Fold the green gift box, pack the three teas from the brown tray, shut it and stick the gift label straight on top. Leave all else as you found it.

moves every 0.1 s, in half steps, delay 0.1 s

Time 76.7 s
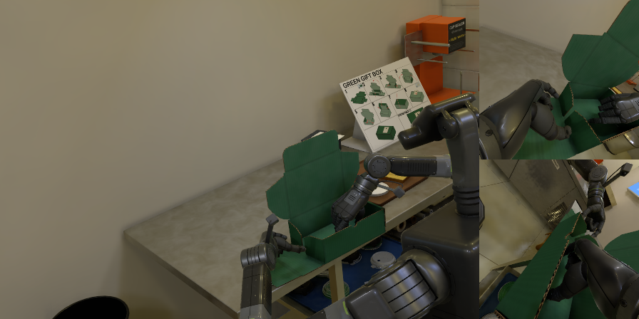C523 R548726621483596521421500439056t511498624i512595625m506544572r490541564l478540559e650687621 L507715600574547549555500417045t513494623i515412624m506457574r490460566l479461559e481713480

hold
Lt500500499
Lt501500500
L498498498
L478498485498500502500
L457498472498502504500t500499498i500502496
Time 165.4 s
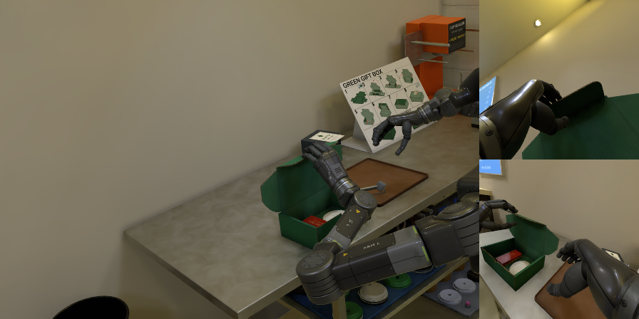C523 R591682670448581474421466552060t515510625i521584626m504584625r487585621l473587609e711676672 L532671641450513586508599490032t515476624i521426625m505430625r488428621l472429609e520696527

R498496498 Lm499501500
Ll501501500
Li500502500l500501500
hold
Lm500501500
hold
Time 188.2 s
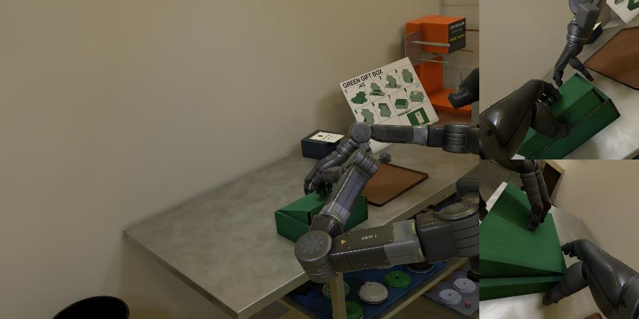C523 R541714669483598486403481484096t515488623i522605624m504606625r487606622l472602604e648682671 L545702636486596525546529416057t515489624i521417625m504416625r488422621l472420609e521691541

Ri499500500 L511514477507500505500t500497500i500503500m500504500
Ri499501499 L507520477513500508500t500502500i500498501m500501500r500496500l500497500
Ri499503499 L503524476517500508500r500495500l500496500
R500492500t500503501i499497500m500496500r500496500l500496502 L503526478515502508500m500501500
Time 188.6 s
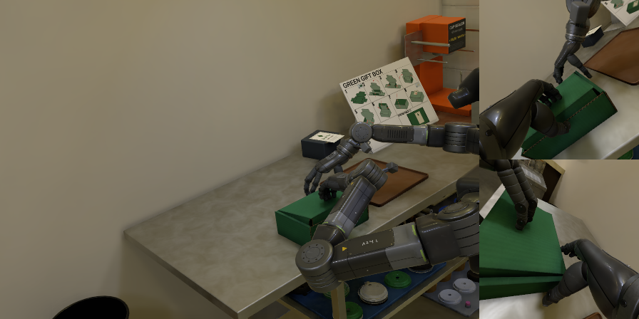C523 R541714669483598486403481484096t515488623i521603625m504606625r487606622l472602604e648682671 L546706632482593533544537418054t515487625i521418626m504417625r488421621l472420609e521694537

R499474508500496500500t500509501i500492500m500490500r500491500l500491504 L502522484509500505500l500497500
R502454514502494500500t500511501i500487500m500488500r500488500l500489505 L501518492506500503500
R514442518t500512500i500488500m500488500r500488500l500488503 L502516496m500503500
R528440514500498502500t500511500i500488500m500488500r500488500l500488501 L502508496
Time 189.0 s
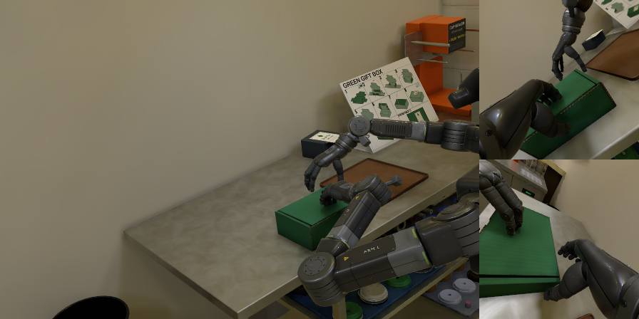C523 R541708671484598487404481481081t515498624i521592625m504596625r487596622l473590609e647680671 L546710630479590539543544421056t515488625i521417626m504416625r488418621l472416609e522699530

R541442509500502502500t500512500i500488500m500488500r500488500l500489500 L503486494m500504500
R549444498499506504500t500513500i500488500m500488500r500488500l499491499 L501466492t500496500i500503500m500505500r500504500l500505500
R559452483501514508500t500511500i500488500m500488500r500488500l499490500 L492454485504500499500t500495500i500504500m500505500r500505500l500506500e490472487
R566460470500520512500t500511500i500488500m500488500r500488500l500490500e594488524 L475454475508500499500i500505500m500505500r500505500l500506500
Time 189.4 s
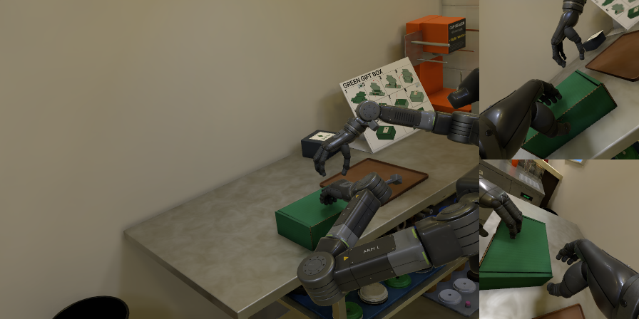C523 R549697672481597487404479484051t515513624i521577625m504580625r487580622l473575609e654676674 L546707629479590539543544421052t515487625i521419626m504420625r488420621l472418609e521698530

R576464457500526516500t500510500i500489500m500488500r500488500l500495500 L457452462512500498500t500496500i500506500m500505500r500504500
R583464448502530518500t500510500i500495500m500493500r500495500l500496500 L442446452517500496500i500502500m500501500
R584466442502530518500t500509500i500496500m500495500r500494500 L433442445519500496500t500500499i500502500m500501500r500501500
R580466444500528518500t500504500m500496500l500499500 L431442445519500496500t500498499i500503499m500501499
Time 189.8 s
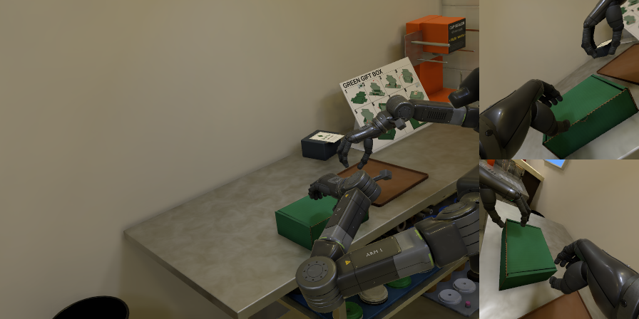C523 R565689663467594494406467503027t515525625i521566625m504568625r487568622l472568609e675674678 L536696621481586548544551426042t515482625i521424626m504425625r488425622l472423609e519693516

R568470454498524516500m500499500 L440450450517500496500t500499500i500501500m500501500
R551480466499518510500t501506498i500496499m500497499 L456462464513500496500
R526490483499510504500t500501500i500501500m500499500 L476480483
Ri500501500 L491492495502500500500
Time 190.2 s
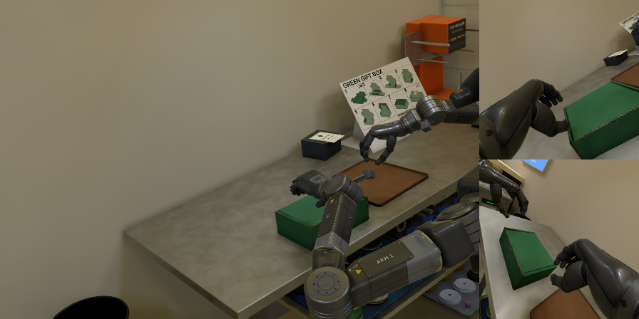C523 R577684655457590500411457518018t515530624i521562625m504564625r487565622l472567609e690673678 L525687612484581556545557432041t515481624i521425626m504426625r488425622l472423609e521686497

R500500500
hold
hold
hold
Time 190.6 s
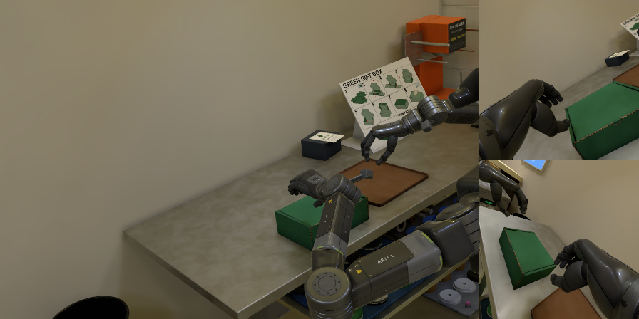C523 R577684655457590500411458518020t515529624i521564625m504564625r487565622l472567609e691673678 L524687613483581557545557432041t515481624i521425626m504426625r488425622l472423609e521686496

R502498496 L504498499
hold
hold
hold
B501498501
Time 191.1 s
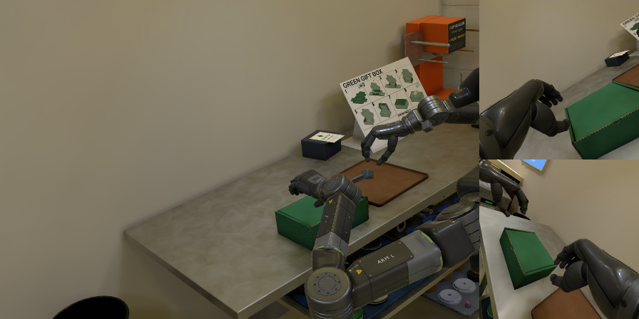C523 R577684655457590500411458518020t515529624i521564625m504564625r487565622l472567609e691673678 L524687612483581557545557432041t515481624i521425626m504426625r488425622l472423609e521686496

B503491508
B508478518
B514464529
B518453538
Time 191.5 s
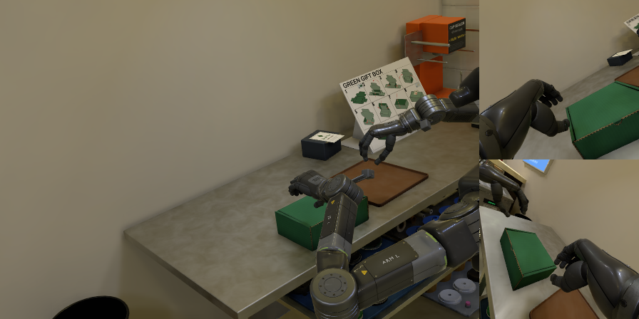C523 R576684657457590499410458515020t515529624i521564625m504564625r487565622l472567609e690673683 L524687612481580556548558434041t515481624i521425626m504426625r488425622l472423609e525686497

B521446544
B523443546
B522445545
B520451541
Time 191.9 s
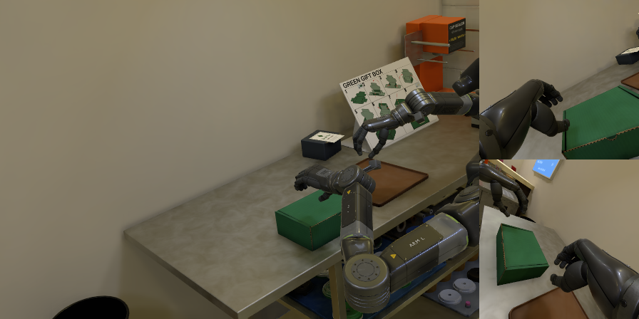C523 R574684669458590494410458505020t515529624i521564625m504564625r487565622l472567609e683673708 L528686619475581554554557439041t515481624i521425626m504426625r488425622l472423609e541686503

B516461532
B511472523
B505486512
hold
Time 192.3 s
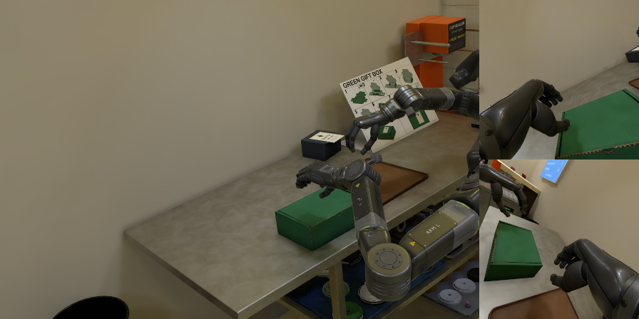C523 R570684679459590489409458496020t515529624i521564625m504564625r487565622l472567609e674673727 L529687625470581550561557445041t515481624i521425626m504426625r488425622l472423609e554686509

R501494492
hold
L501498504
hold
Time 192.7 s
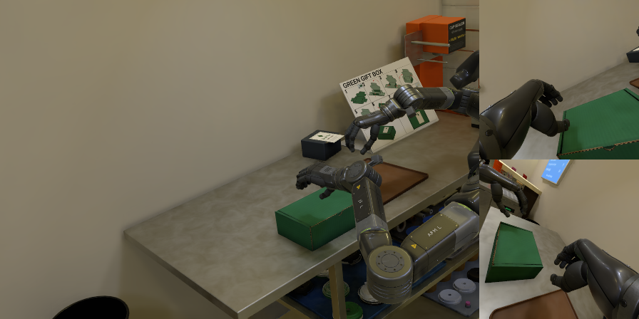C523 R569684677459590490409458495020t515529624i521564625m504564625r487565622l472567609e673673728 L529687623470581551561557445041t515481624i521425626m504426625r488425622l472423609e555686510

hold
hold
hold
hold
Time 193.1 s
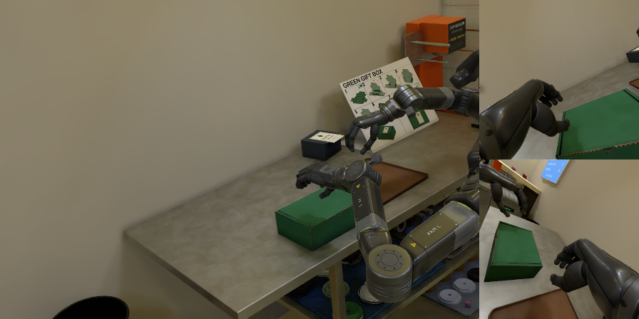C523 R570684678459590489409458495020t515529624i521564625m504564625r487565622l472567609e673673728 L529686624470581551561557445041t515481624i521425626m504426625r488425622l472423609e555686510

hold
R506502529503506506500t500498500i500503500m500503500r500503500l500502500
R511508558506514513500
R513514584510522519500r500502500
R515516599511526522500
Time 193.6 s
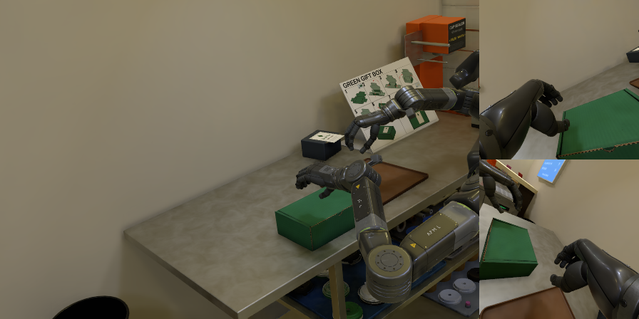C523 R570685684454589494411454499024t515527625i521566625m504566625r487567622l473568609e678675729 L528687624470581551561557445041t515481624i521425626m504426625r488425622l472423609e555686510

R516516609513528524500
R516518611513530524500
R514520611513530526500
R514518609513528526500e548520490
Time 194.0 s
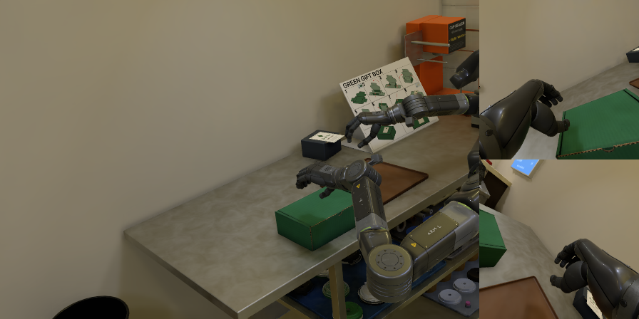C523 R573688707441580512421440511025t515527625i521567625m504567625r487567622l473569609e692680728 L529686624470581551561557445041t515481624i521425626m504426625r488425622l472423609e555686510

R514518609515528524500e537522491
R514518609515530524500e525528491
R512520608513530526500e515536490
R512518608513530526500e507542489
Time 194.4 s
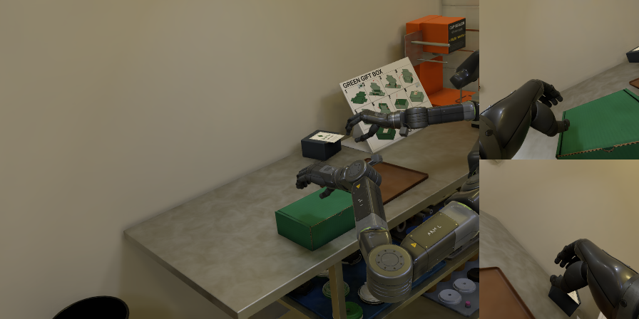C523 R575692728433568529434427518025t515527625i521567625m504567625r487567622l473569609e701685726 L529687624470581551561557445041t515481624i521425626m504426625r488425622l472423609e555686510

R511518604513528524500e499544490
R510518596513526522500e489544491
R510512582512522520500e487538492
R508508562508518515500
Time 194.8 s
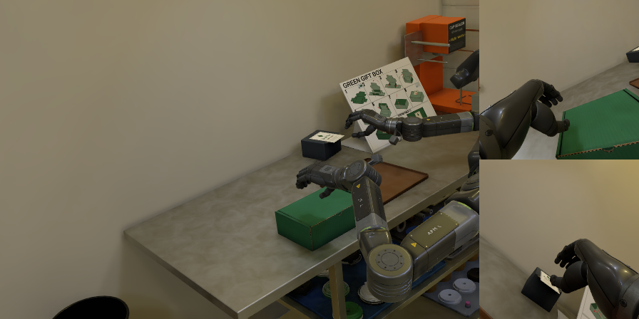C523 R577696754430551551454414523025t515527625i521567625m504567625r487567622l473569609e701694724 L529686624470581551561557445041t515481624i521425626m504426625r488425622l472423609e555686510

R504502533
R503500510504504502500
hold
hold
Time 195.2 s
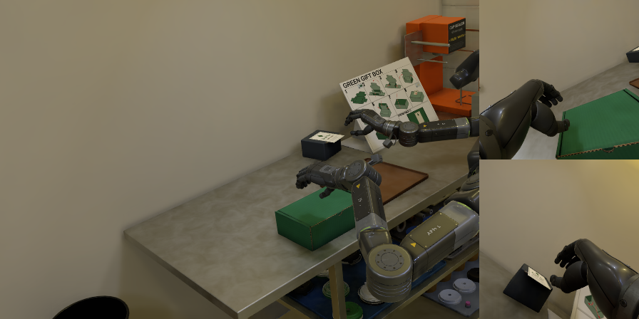C523 R578697763431544558462411523025t515527625i521567625m504567625r487567622l473569609e699698723 L529686624470581551561557445041t515481624i521425626m504426625r488425622l472423609e555686510

R500496498
hold
R498508502
R491526505
R485544510
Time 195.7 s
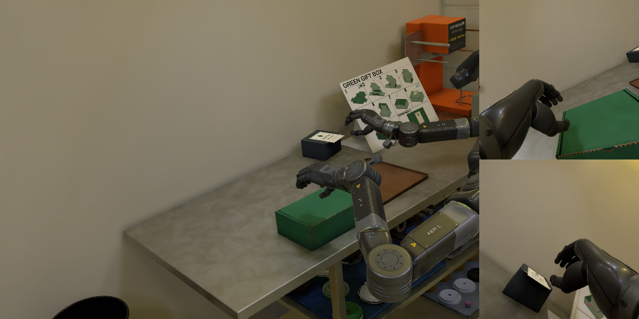C523 R578697763432544558462410523025t515527625i521567625m504567625r487567622l473569609e699698723 L529686624470581551561557445041t515481624i521425626m504426625r488425622l472423609e555686510

R482552514
R480546518
R475530521
R473510523t500506500i500495500m500495500r500494500l500495500
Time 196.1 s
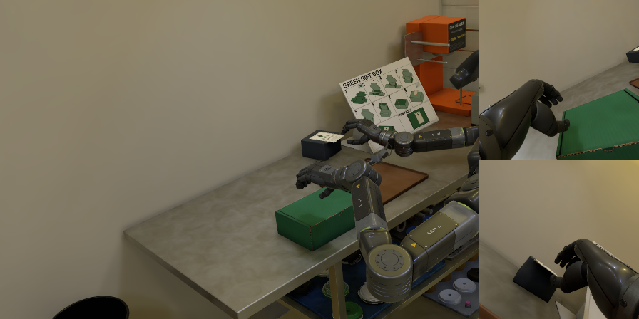C523 R574708766432544558462410523025t515527625i521567625m504567625r487567622l473569609e694705721 L529687624470581551561557445041t515481624i521425626m504426625r488425622l472423609e555686510

R475500521e468504500
R480498518i500495500m500494500r500495500l500495500
R482496516t500503499i500499499m500499499
R487500510t501508498i500496499m500498499r500495500l500495500
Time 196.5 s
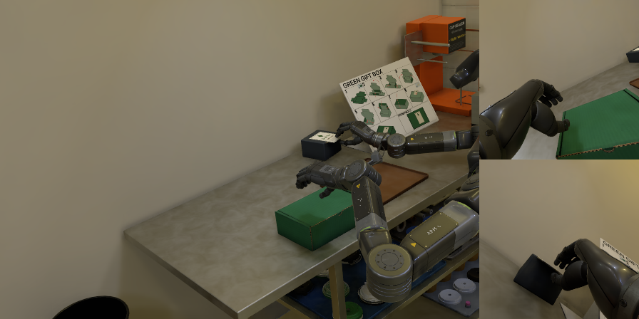C523 R569710771432544558462410523015t515532625i521562625m504562626r487562622l473564609e688707720 L529686624470581551561557445041t515481624i521425626m504426625r488425622l472423609e555686510

Rt500504500i500496500m500495500r500495500l500495500
R500496500i500498501m500496501r500494500l500495500
Rt499501501i500497501m500496501r500494500l500494500
Rt500503500i500496500m500495500r500494500l500495500
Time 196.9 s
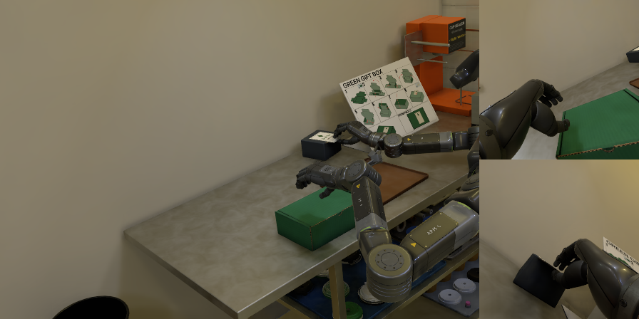C523 R567710773432544558462410523006t515537624i521559625m504558625r487556622l472559609e685708720 L529687624470581551561557445041t515481624i521425626m504426625r488425622l472423609e555686510

Rt500504500i500494500m500494500l500496500
Rt500504500i500494500m500495500
Rt500503499i500498499m500498499r500497499l500497500
Rt501511495i500495497m501497497
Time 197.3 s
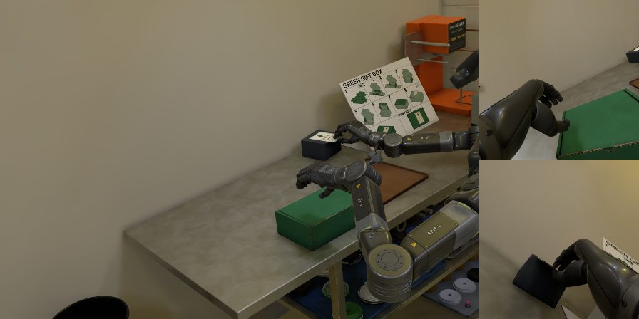C523 R567710773432544559462410523001t515538625i521555626m503554627r487551622l472553609e685708720 L529686624470581551561557445041t515481624i521425626m504426625r488425622l472423609e555686510

Rt502518493i499492496m501495497
R502494498t502519492i499490496m501494497r501497499
R505484495
R507476493i499490496m500493497r501496498l500499500
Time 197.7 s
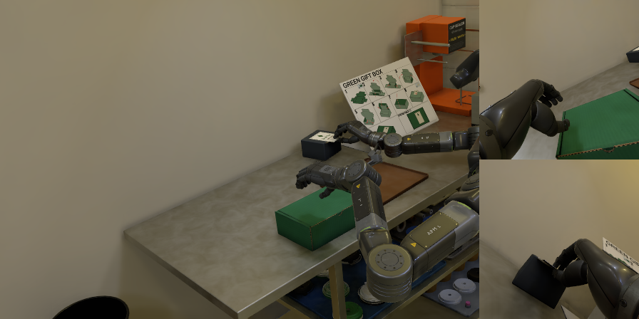C523 R567710773432543559462410523000t515541624i521554625m504554626r487550622l472551609e685708720 L529687624470581551561557445041t515481624i521425626m504426625r488425622l472423609e555686510

R509472491m500494497
R513468492t502515494i499489496
R509464491r500499500
R509454491
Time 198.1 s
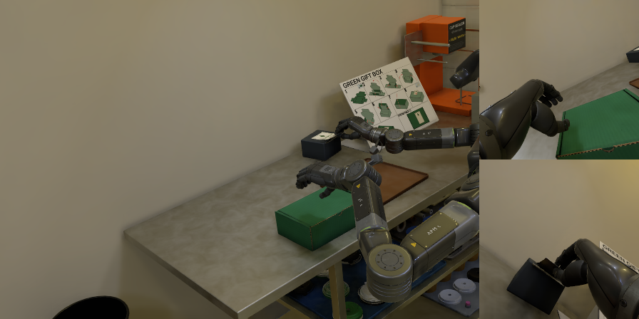C523 R568705772432544559462410523000t515543623i520554625m504553625r488547620l473550609e687705722 L529686624470581551561557445041t515481624i521425626m504426625r488425622l472423609e555686510

R511442491
R518438486
R523438479e525458513
R532450472
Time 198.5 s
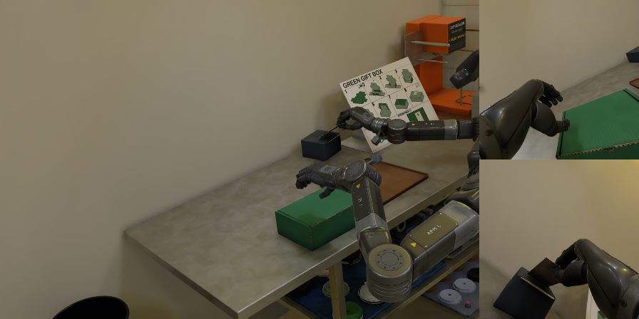C523 R570694770432544559462410523000t515543623i520554625m504553625r488547621l473550609e690699724 L529686624470581551561557445041t515481624i521425626m504426625r488425622l472423609e555686510

R545464463
R559478451
R570484439
R579486432
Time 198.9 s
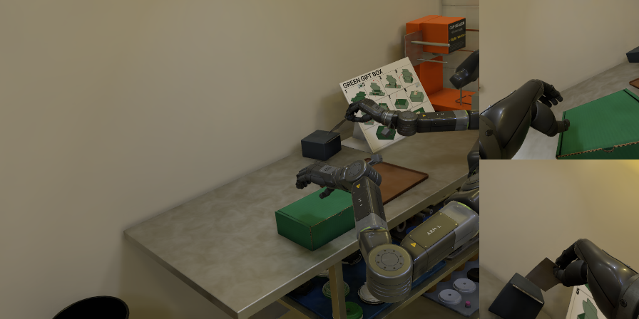C523 R578687763432544559462410523000t515543623i520554625m504553625r488547621l473550609e700692725 L529686624470581551561557445041t515481624i521425626m504426625r488425622l472423609e555686510

R584486428
R582486430
R575486433
R564488444
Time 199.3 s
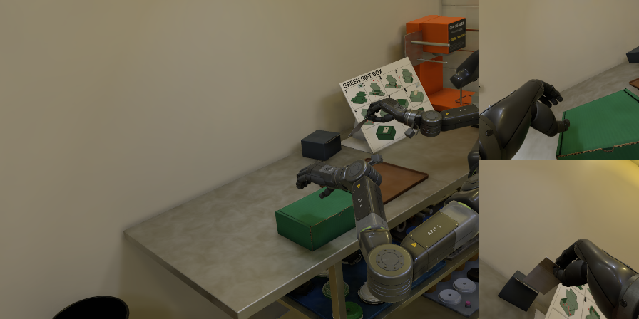C523 R596684748432544559462410523000t515543623i520554625m504553625r488547621l473550609e717681721 L529686624470581551561557445041t515481624i521425626m504426625r488425622l472423609e555686510

R548492458
R530494474
R513496490
hold
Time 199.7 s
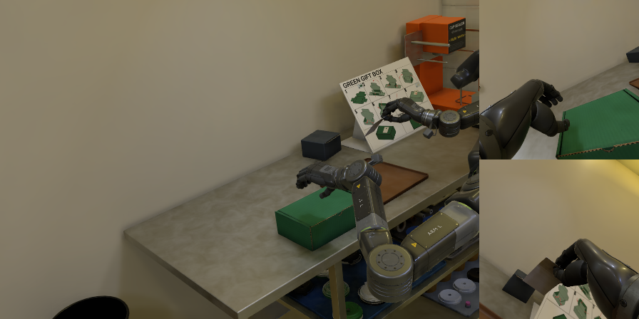C523 R607682738432544559462410523000t515543623i520554625m504553625r488547621l473550609e725669717 L529686624470581551561557445041t515481624i521425626m504426625r488425622l472423609e555686510

hold
Rt502513495i500488495r500499500
R500498498
hold
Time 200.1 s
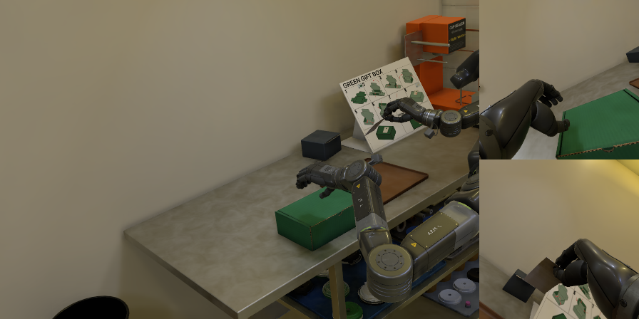C523 R607683738432544559462410523000t515543623i520554625m504553625r488547621l473550609e726669717 L529686624470581551561557445041t515481624i521425626m504426625r488425622l472423609e555686510

R498498498
hold
hold
hold
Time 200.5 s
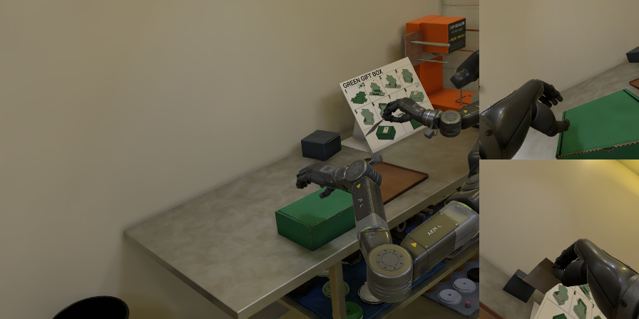C523 R607683738432544558462410523000t515543623i521553625m504553625r488546621l473550609e726669717 L529686624470581551561557445041t515481624i521425626m504426625r488425622l472423609e555686510

B499503497
B494511489
B488523477
B483536466
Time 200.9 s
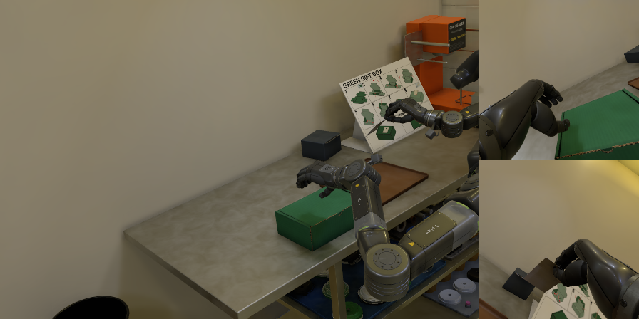C523 R609683737433544560463410524000t515543623i521553625m504553625r488546621l473550609e727669714 L529687625471581551560557443041t515481624i521425626m504426625r488425622l472423609e554686509

B478546457
B475552451
B474556446
B474557446
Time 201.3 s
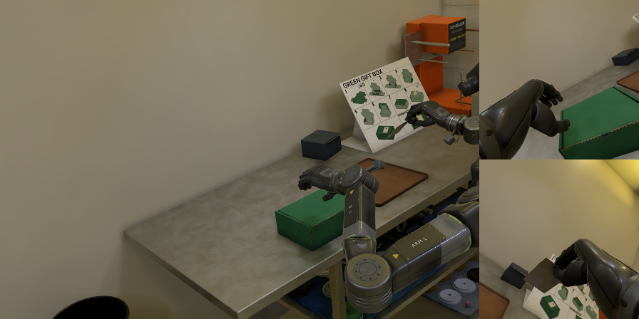C523 R626682720441543568466410528000t515543623i521553625m504553625r488546621l473550609e738669686 L531686618478581555552557437041t515481624i521425626m504426625r488425622l472423609e542686503

B475556447
B477550453
B480541460
B485530471
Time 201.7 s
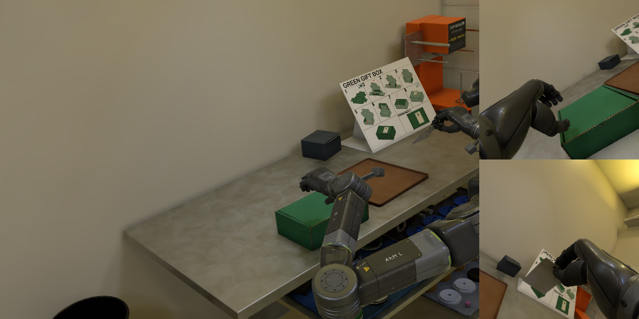C523 R641682700452543576471410533000t515543623i521553625m504553625r488546621l473550609e748669649 L532686614486581558542558430041t515481624i521425626m504426625r488425622l472423609e525686498

B491519481
hold
hold
hold
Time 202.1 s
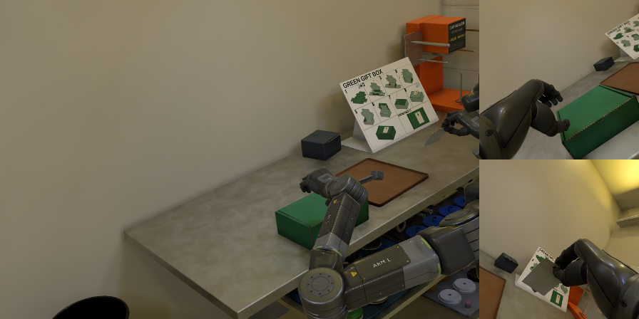C523 R645682693456543578472410534000t515543623i521553625m504553625r488546621l473550609e750669634 L533686612489581558538557428041t515481624i521425626m504426625r488425622l472423609e518686498

hold
R499496494500500500500
R499496496
hold
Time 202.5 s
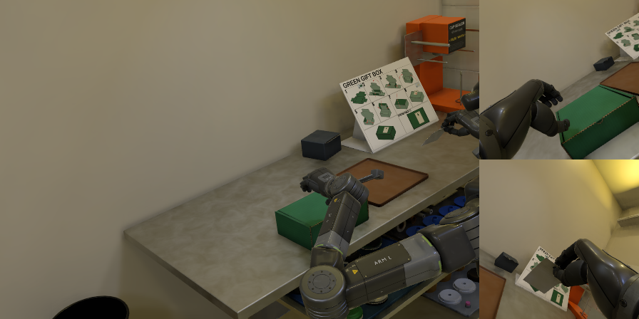C523 R645683694456544578472410535000t515543623i521553625m504553625r488546621l473550609e750669634 L533686613489581558538557428041t515481624i521425626m504426625r488425622l472423609e519686497

hold
hold
hold
R476498485 L485502508494514503500t500499500i500503500m500501500r500501500l500502500
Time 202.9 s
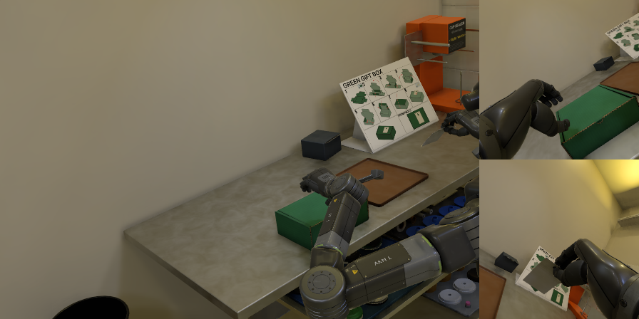C523 R645683694456544578472410535000t515543623i521553625m504553625r488546621l473550609e750669634 L533686613489581558538557428041t515481624i521425626m504426625r488425622l472423609e519686497

R449498471500498500500 L469506520487530506500t500495500i500507500m500505500r500505500l500506500
R430500465 L456510531483542508500m500505500
R424500462500498500500 L449510534481548508500t500495500i500507500m500505500r500505500l500505500e491474523
R421500457500498500500t501512496m501494497 L447508535481550508500t500496500i500507500m500505500r500505500l500505500
